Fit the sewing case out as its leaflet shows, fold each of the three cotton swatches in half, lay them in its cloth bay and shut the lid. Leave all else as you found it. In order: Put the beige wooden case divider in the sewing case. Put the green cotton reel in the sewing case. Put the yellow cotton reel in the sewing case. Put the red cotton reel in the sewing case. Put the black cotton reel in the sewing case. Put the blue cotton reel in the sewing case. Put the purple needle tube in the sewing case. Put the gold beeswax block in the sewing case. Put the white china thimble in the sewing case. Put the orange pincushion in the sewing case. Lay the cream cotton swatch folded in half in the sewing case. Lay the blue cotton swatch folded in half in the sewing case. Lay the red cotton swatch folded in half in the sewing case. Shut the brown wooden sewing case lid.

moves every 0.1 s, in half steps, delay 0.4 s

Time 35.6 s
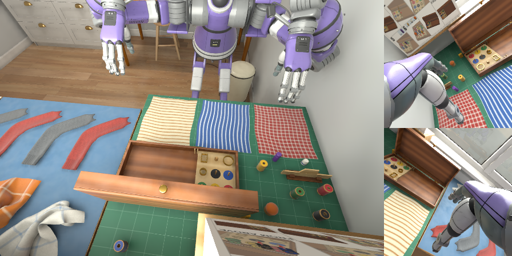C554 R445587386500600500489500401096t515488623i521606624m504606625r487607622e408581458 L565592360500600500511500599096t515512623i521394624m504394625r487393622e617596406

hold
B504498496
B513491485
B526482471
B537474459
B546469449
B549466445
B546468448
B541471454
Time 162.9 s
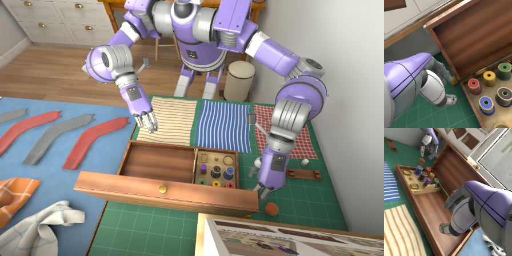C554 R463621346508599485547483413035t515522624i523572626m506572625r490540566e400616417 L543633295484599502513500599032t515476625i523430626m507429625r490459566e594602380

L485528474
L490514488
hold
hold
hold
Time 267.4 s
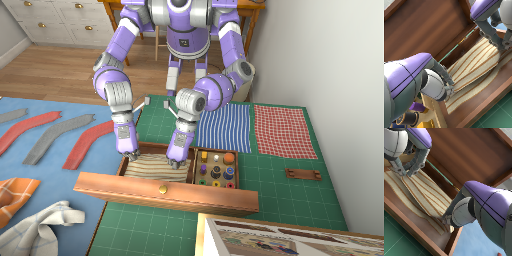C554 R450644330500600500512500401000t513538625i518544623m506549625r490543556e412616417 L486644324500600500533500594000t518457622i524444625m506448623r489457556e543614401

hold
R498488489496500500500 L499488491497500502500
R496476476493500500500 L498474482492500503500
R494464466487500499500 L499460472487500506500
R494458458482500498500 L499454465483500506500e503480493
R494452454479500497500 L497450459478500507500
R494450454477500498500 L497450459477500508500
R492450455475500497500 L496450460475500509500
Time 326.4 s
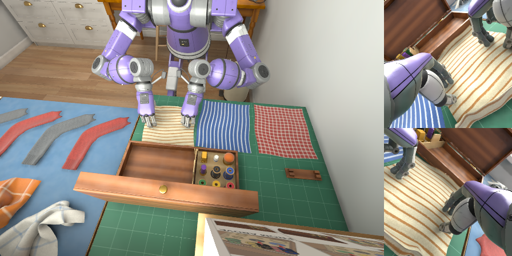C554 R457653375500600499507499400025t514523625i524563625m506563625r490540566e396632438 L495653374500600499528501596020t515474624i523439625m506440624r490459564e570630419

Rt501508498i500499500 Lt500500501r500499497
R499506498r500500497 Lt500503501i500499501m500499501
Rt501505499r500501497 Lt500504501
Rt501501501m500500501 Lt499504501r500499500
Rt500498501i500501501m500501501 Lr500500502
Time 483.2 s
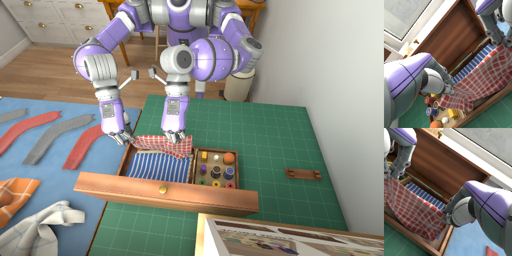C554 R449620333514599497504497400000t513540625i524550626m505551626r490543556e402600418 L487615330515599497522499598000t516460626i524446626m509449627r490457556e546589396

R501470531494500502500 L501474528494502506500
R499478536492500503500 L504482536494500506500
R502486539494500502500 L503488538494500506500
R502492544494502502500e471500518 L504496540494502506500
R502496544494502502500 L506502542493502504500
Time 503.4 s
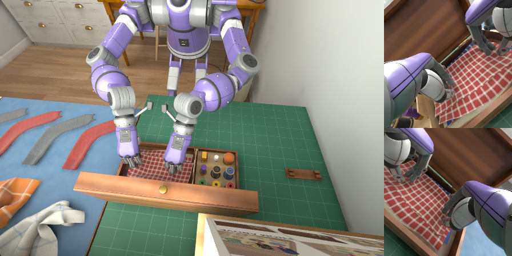C554 R451648326500600493509493401008t515535624i523558626m506558626r490540566e409610417 L483648321498600493532507594008t515464624i524442625m506442625r490460566e547607399

R500506504 L500508504
R500506507 L503508508t500501501
R501506509 L502508511
R502506511t501497501 L502508511t500504501
R502506511 L501506509
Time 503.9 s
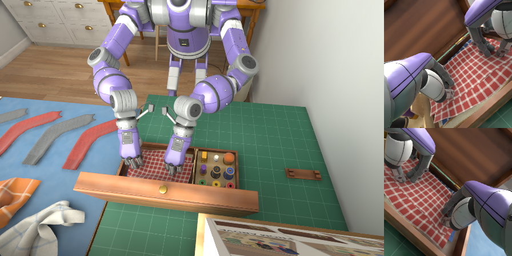C554 R451650327500600493509493401007t515537624i523558626m506558626r490540566e408611418 L483650321498600493532507594007t515464624i524442625m506442625r490460566e547608399

R501504509t501495501 L502506506t501507502
Rt501495502 L502506506t501507502
Rt500494502 L502506503
Lt501507502
Rt500494501 Lt501508502
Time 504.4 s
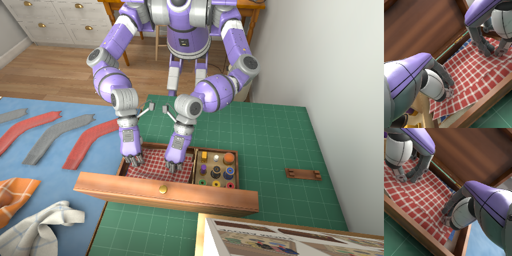C554 R451650329500600493509493401005t515538623i523558626m506558626r490540566e407612419 L483650323498600493532508594005t514462623i524442625m506442625r490460566e549608399

Rt500494501 L501506502t501508502
R500494500 L501496502
R501482497500498500500 L501486497t501508502
R501470487499496498500t500496501 L498472489500502500500t501506501
R501464476497494499500t500502500 L494464480498506501500t500499499
R503470465497490499500t500503499 L489468469497512502500t499495499
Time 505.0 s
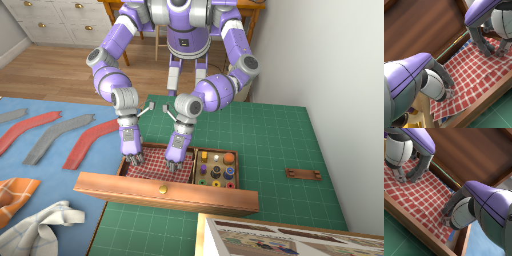C554 R451650329500600493509493401007t515536624i523558626m506558626r490540566e407612419 L483650324498600493532507594007t515464624i524442625m506442625r490460566e549608399

R507480455497486499500t500504499 L487478461497516502500
R505490452497484499500 L486488457496516500500
R503492453496484500500 L485494458496516500500t500498499
R502496463497488499500 L488496467498512501500
R501498476497492499500 L493498478498508501500
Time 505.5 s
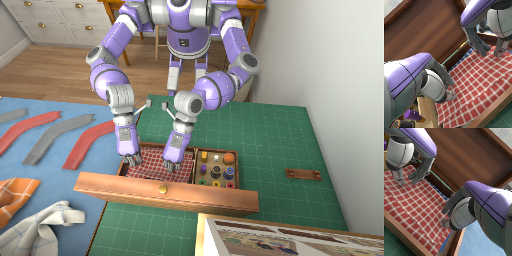C554 R452643324502600492515492401010t515534625i523558626m506558626r490540566e411607415 L481643319496600492538509592011t515467625i524442625m506442625r490460566e545604398

R501500487 L498500489
R500500496498498501500
hold
hold
R501510502503500501500 L499512498503500498500
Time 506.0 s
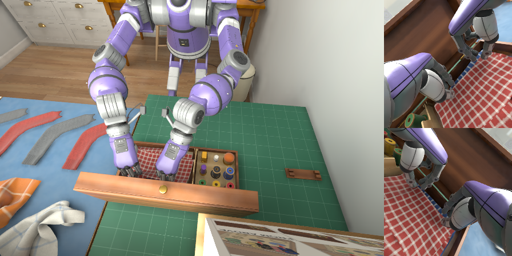C554 R453642314503599490526490404008t515535624i523558626m506558626r490540566e420603412 L479642310495599491548510587008t515464624i524442625m506442625r490460566e536601396

R501520502507500500500 L499524498507500496500
R502526503 L497528499
R500522504503500501500 L501524502
R500518504 L500518504
R500512504 L500514504
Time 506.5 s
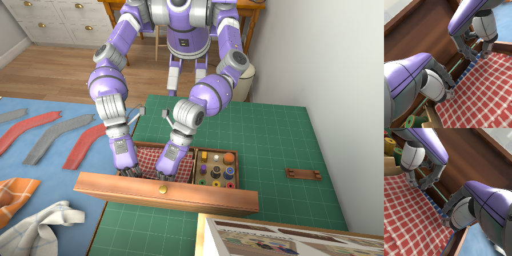C554 R453643314502600491527491404008t515535624i523558626m506558626r490540566e421603411 L479643310496600492548509587008t515465624i524442625m506442625r490460566e534601396

R501510509 L500508507
R500506512 L502504511
R501502513 L503502512
R501502513 L503502515
R501504513e481502508 L501502516e520500501
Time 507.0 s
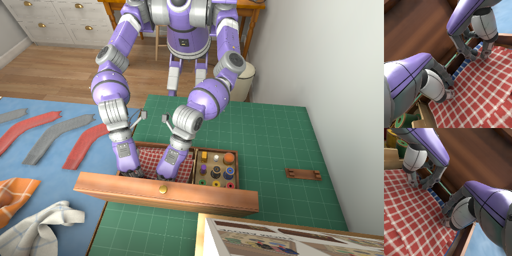C554 R453648315502600493526493404008t515535624i523558626m506558626r490540566e420606412 L478648311497600493548507588008t515465624i524442625m506442625r490460566e534604397

R501504513 L503502515
R501500513i500500499 L501500513
R503504515 L501504513
R500502512 L500502512
R501500509 L501500509
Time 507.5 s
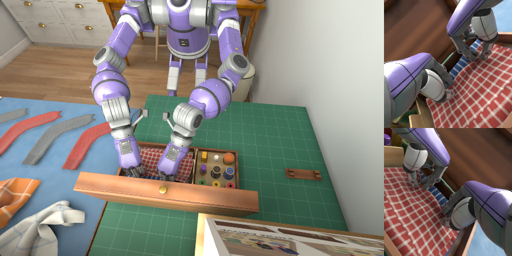C554 R453648319502600493526493404008t515535624i523558626m506558626r490540566e416607414 L479649314497600493548507588008t515465624i524442625m506442625r490460566e539605397

hold
hold
hold
R501490497t500497500i500503500m500503499 L499488498t500503500i500497500m500497500
R500476496 L500476496
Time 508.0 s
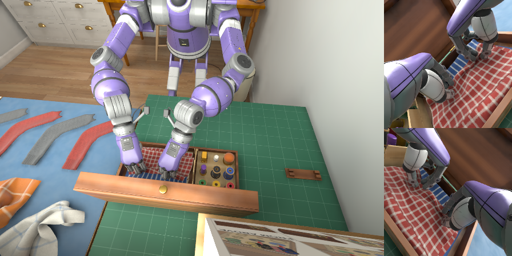C554 R454649322502600493527493404008t515535624i523558625m506558626r490540566e413608415 L479649317497600493548507588008t515465624i524442625m506442625r490460566e542606398

R497464495500506500500m500503500 L503464493500496500500
R494460494500510500500 L508462495500490500500
R492466495500514500500 L511464495500484500500
R489472498498518501500 L516472495500482500500
R488478500500518500500 L517476496500482500500
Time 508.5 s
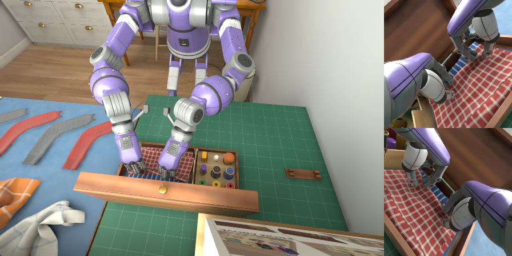C554 R453644321502600493525493403013t515533624i523561625m506561625r490540566e414606414 L479645316497600493547507588013t515467624i524439625m506439625r490460566e542604397

R487480501500518500500 L518478498500482500500
R487482501500518500500 L516482499500484500500
R488486500500516500500 L516486499500486500500
R491492501501512502500 L514490500500488500500
R494496502501508502500 L512494500500490500500
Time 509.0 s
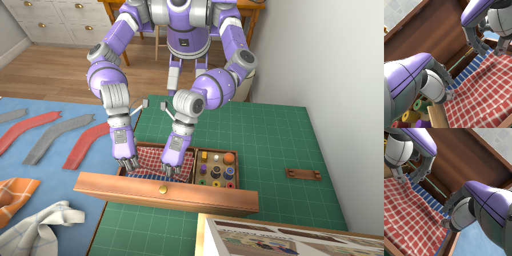C554 R451637320501600493511493401014t515532624i523561625m506562625r490540566e413603414 L483637316498600493533507594014t515467624i524439625m506439625r490460566e543600397

hold
hold
hold
hold
R501506497497500499500t500497500i500503500m500503500 L500506496500502500500t500504500i500497500m500497500
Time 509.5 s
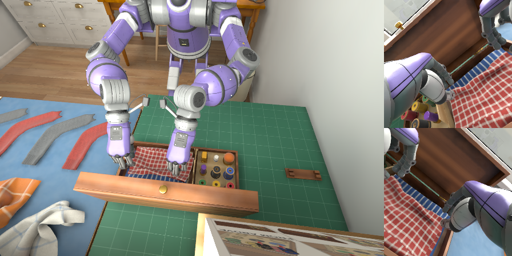C554 R448635321500600493501493400014t515532624i523561625m506562625r490540566e413602414 L487635315498600493523508597014t515467624i524439625m506439625r490460566e545600397

R501512494496498500500t500491500i500509500m500508500 L499512491t500509500i500491500m500491500
R502520492494496499500m500508500 L500520488498502501500
R503522491494496499500 L499524487498502501500
R503526491496498500500 L500526486498502501500
R505528492496498500500 L500528488498502501500e496504500
R505528492 L501530490
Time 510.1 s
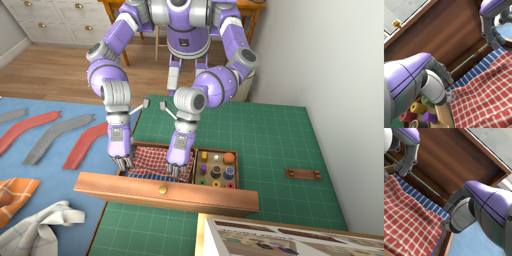C554 R449637320500600490502490400028t515526624i523568625m506568625r490540566e413604414 L486637314498600492525508597027t515474624i524432625m506432625r490460566e544600397

R504526495 L502528492
R502526496 L500528496
R501522497 L501526497
R502516499 L500520500
R502512499 L500512500
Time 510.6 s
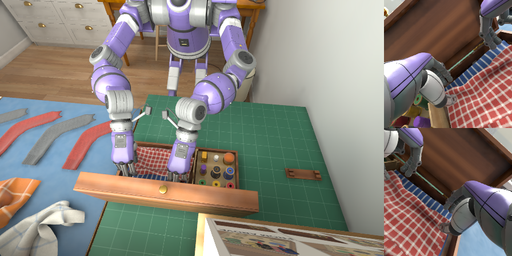C554 R450644317500599488504488401032t515523624i523570625m506570625r490540566e414607414 L486644311497600492526509596031t515476624i524430625m506430625r490460566e542602397

R500508500 L500506500
hold
hold
hold
Rt500505500i500496500m500495500 Lt500496500i500505500m500505500
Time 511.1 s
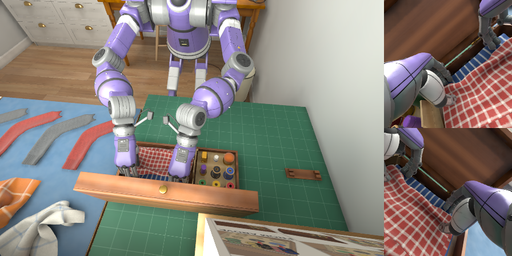C554 R450648317500599488504488401032t515523624i523570625m506570625r490540566e415609415 L486649311497600491526509596031t515476624i524430625m506430625r490460566e541605397

R499502498 L501502497
R500502496t500505500m500495500 L500502496i500505500
R501500494t500504500i500496500m500494500 L498500497t500497500i500506500m500505500
R501498494t500504500m500495500 L497498495t500497500i500505500
R501500494t500504500i500496500m500494500 L498500494i500506500m500505500
R501500494t500504500i500496500m500494500 L498500494t500497500i500506500m500505500
R501500494t500504500i500496500m500494500 L498500494t500497500i500506500m500505500
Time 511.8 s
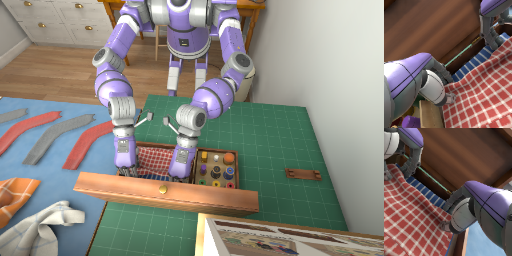C554 R450649317500599488504488401022t515528624i523566625m506565626r490540566e416609414 L486649310497600492526509596023t515472624i524435626m506435625r490460566e540604397

R501498494t500504500i500496500m500494499 L500500496t500496500i500506500m500505500
R500500496t500504500i500496500m500494499 L500500496t500496500i500506499m500505500
R500500496t500504500i500496500m500495500 Lt500496500i500506499m500505500
Rt500504500i500496500m500496500 L498498497t500496500i500506499m500505500
Rt500505500i500495500m500495500 Lt500496500m500505500
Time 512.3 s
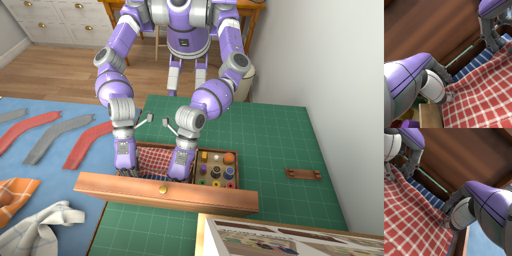C554 R450649315500599488504488401009t515534624i524560625m506556626r490540566e418608414 L486649309497600492526509596010t515468624i524444626m506442625r490460566e538604397

Rt500505500i500495500 Lt500495500i500504499m500505500
Rt500507499i500495500 Lt500494500m500506499
Rt500506499i500495499 Lt500497499i499501500m500502499
Rt499504499i500494499 Lt501490497i498504499m499506497r500500499
Rt500510497i499497499m499494497r500500499 Lt501483494i497508497m499509495r500500497
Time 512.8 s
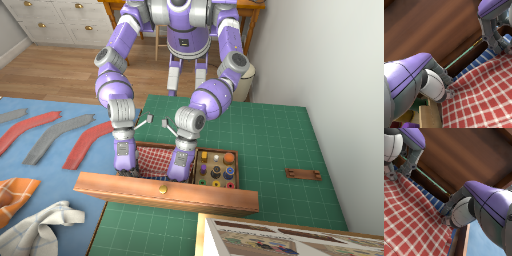C554 R450649314500599488504488401000t515538625i524554625m507550626r490540566e418608413 L486649308497600492526509596001t515465625i525451625m506449626r490460566e537604397

Rt501516494i498495498m499491495r500500497 Lt502479493i497510496m499511495
Rt501522492i497493497m498488494 Lr500500497
Rr500500497 Lm497510495r500500497
Rr500500497
Rm502493496 Lr500500497
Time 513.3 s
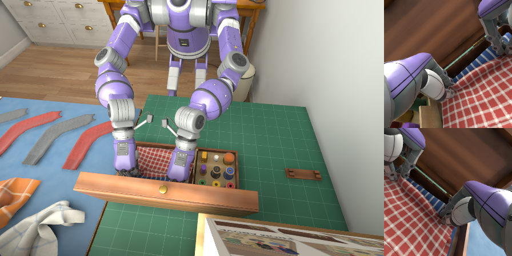C554 R450648314500599488504488401000t516538626i524550625m507551627r490541566e418608413 L486649308497600491526509596000t515465625i525452625m507450626r490460564e537604397

Rr500500497 Li496507497r500499497
Rr500501497
Lr500499497
Rr500501497 Lr500499498
hold
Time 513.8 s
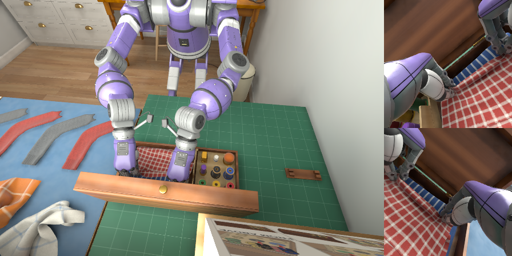C554 R450649314500599488504488401000t516542625i524551626m504545625r490541561e418608413 L486649308497600491526509596000t514464625i525453625m506451627r490460560e537604397

R500498500r500501498 L500498500i497508497r500499499
R499492503e493490497 L501492502
R500484504r500501499 L502482503
R500478507t500517493 L502476506
R502478506 L500476507
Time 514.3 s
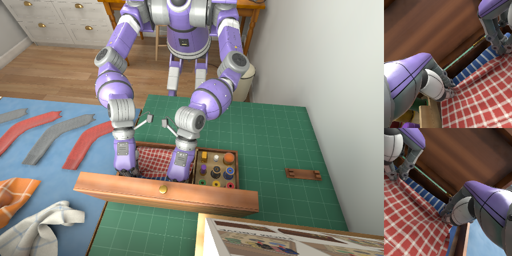C554 R450648314500599488504488401000t517542625i524551626m505546625r490542557e418608413 L486649308497600491526509596000t513465625i524453625m506451627r490458556e537604397

R500482504 L500482504
R501488502 L501490502
L500496500
hold
hold
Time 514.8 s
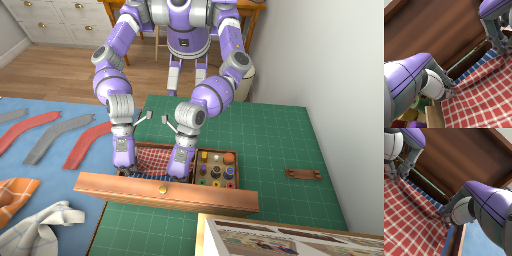C554 R450644316500599487504487401000t517542625i524551626m505546625r490543556e416605413 L486644309497600491526509596000t514464625i525453625m506451627r490457556e539602397

hold
R501496502 L501494502
R499488503 L500488504
R500480504503500501500 L501482509502500499500
R502476506 L500480512
R500476507504500500500 L500478512
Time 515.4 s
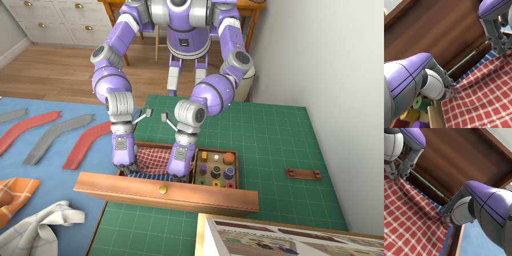C554 R450643316500599488504488401000t517542625i524551626m505546625r490543556e416605413 L486643309497600491526509596000t514464625i525453625m506451627r490457556e539602397

R500474507 L501476513502500499500
R501476509503500501500 L501478513
R501476509503500501500 L501478513
R501476509503500501500 L503480515502502499500
R502476511503500501500 L501478516
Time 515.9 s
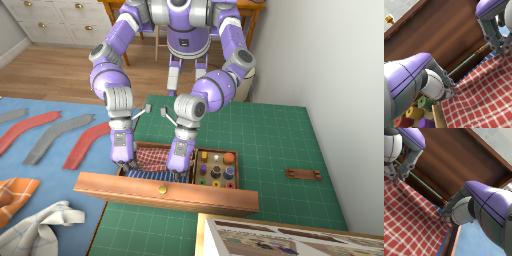C554 R450638317500600490504490401000t517542625i524551626m505546625r490543556e415602413 L486638312498600492526508596000t514464625i525453625m506451627r490457556e542600396

R502476511503500501500 L501480516503500501500
R503476512504500500500 L501480516503500501500
R502480511 L501482516
R502482511503498501500 L503484515502502499500
R501486509 L503488512e513490501
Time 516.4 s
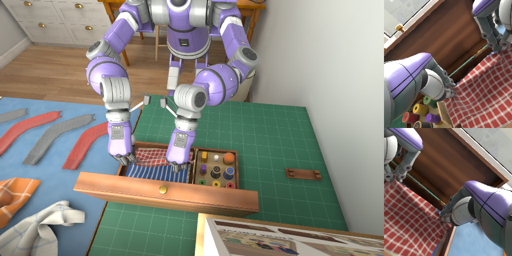C554 R451631320500600492504492400000t517542625i524551626m505546625r490543556e414600413 L486633316499600493526507596000t514464625i525453625m506451627r490457556e545598397

R500490507 L501492509
R499494503502500499500
hold
hold
hold
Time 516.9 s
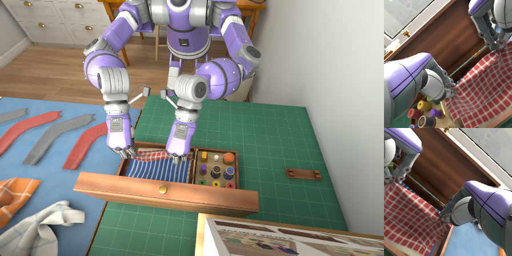C554 R451627323500600494504494400000t517542625i524551626m505546625r490543556e413598413 L487629320499600494527506596000t514464625i525453625m506451627r490457556e548596397

hold
R499498498 L498498497
R498496494 L497496492
R497492492 L498494489
R498492494501498502500 L498492489502498499500
R498492497 L497494495
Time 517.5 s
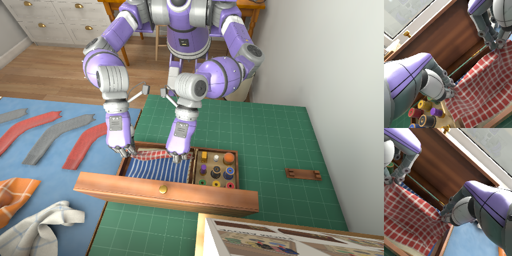C554 R451626323500600495504495400000t517542625i524551626m505546625r490543556e413598413 L487628320499600495527505596000t514464625i525453625m506451627r490457556e548596397

R498494501 L499494503
R501494509502500499500 L500496512
R501496516 L501498521
R501500523502498499500 L501500528503500501500
R501500528e475502509 L503500531
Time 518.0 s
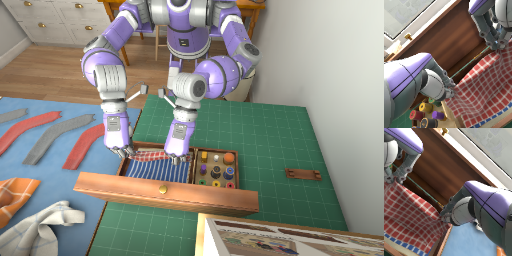C554 R451624322500600496505496400000t517542625i524551626m505546625r490543556e414596412 L486627318499600496526505596000t514464625i525453625m506451627r490457556e545595396

R502500529 L503500534
R502500529 L504500536
R502502529503498501500 L503502534502498499500
R501502528 L503502534
R502502525 L501504531
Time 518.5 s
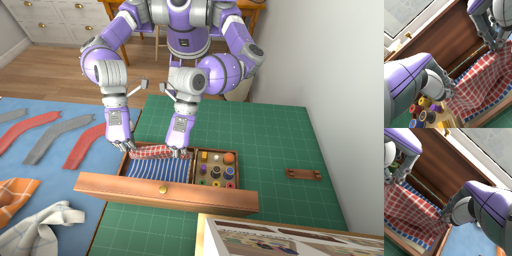C554 R451623328500600496506496400000t517542625i524551626m505546625r490543556e409597414 L487626325499600496526504596000t514464625i525453625m506451627r490457556e551596397

R501502523 L501504528503500501500
R501502521503498501500 L501502523
R501502513 L501502516e507494500
R500502507 L501502509502500499500
hold
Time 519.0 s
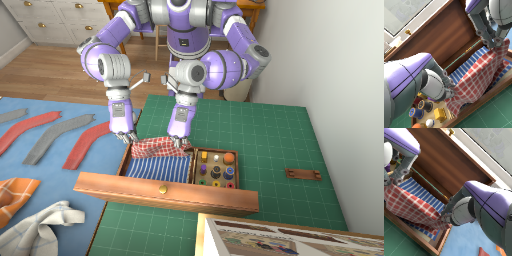C554 R451624335500600497507497400000t517542625i524551626m505546625r490543556e404599417 L487627334499600497525503597000t514464625i525453625m506451627r490457556e556598399

hold
hold
hold
hold
R502496499 L501498497
R501490497497500499500 L500498496498502501500
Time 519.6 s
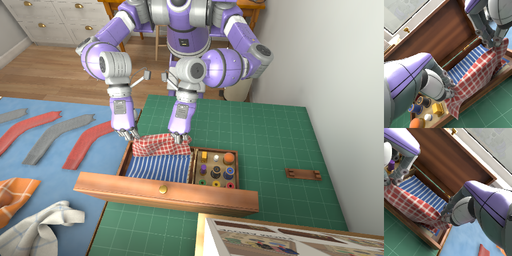C554 R452624337500600498508498400000t517542625i524551626m505546625r490543556e403600417 L487627336500600498525502597000t514464625i525453625m506451627r490457556e557597399

R501488497 L498498494
R499492498 L498500494498500501500
R500498496498502501500 L499502491497500499500
R498504494497502499500 L500506488
R499510491 L500510488498502501500
R498514489 L499510487497502502500
R500516488497500499500 L500512486
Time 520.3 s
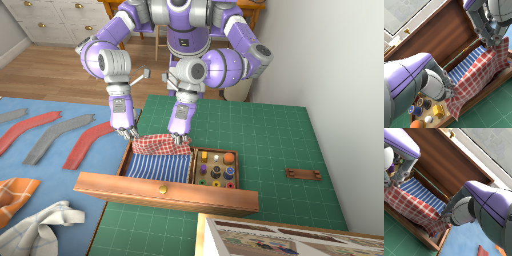C554 R452622336500600497508497400000t517542625i524551626m505546625r490543556e404599417 L487627335499600497526503597000t514464625i525453625m506451627r490457556e556597399

R499518487 L497516485
R496520486497502499500 L496518483498500501500
R499520487 L498520482
R499522487498502501500 L500520481496500500500
R499522484497500502500 L498518482
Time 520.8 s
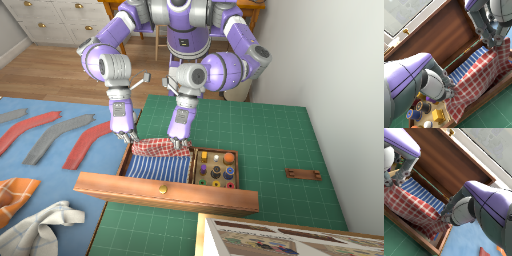C554 R451626334501600495507495400000t517542625i524551626m505546625r490543556e404601417 L487630331499600495527505596000t514464625i525453625m506451627r490457556e555599399

R497520485496500500500 L498518482
R497518485 L498516482498502501500
R498514489 L497512485
R500510493497502499500 L498508489
R498506497 L500504496497500499500
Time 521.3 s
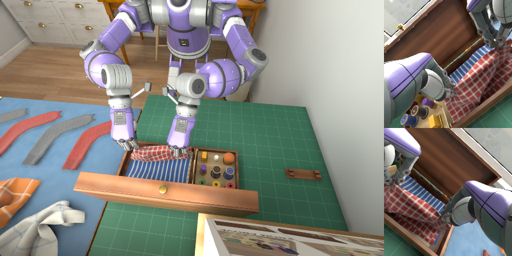C554 R451631330500600493506493400000t517542625i524551626m505546625r490543556e406603417 L486634326498600493527507596000t514464625i525453625m506451627r490457556e553601399

hold
R500500500 L502500499498500501500
hold
L500500500
hold
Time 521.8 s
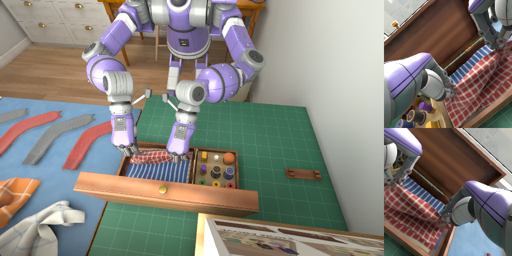C554 R450634327500600491505491401000t517542625i524551626m505546625r490543556e407604417 L486637323498600491528509596000t514464625i525453625m506451627r490457556e552602398

hold
hold
L498500501
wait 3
R500504496 L501504497
R499510491 L500508493
